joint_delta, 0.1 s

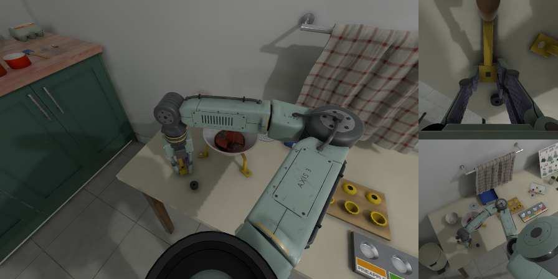R joints 46 97 -90 125 99 -88 -122, 589 106 25, -5 -2 -100, 36 -93 0, 28. Torso joints 586. Base. Camera 236 2 555, 68 2 -74, 3 -100 0

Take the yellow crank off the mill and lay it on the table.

R500500498503496501502514 B500500500
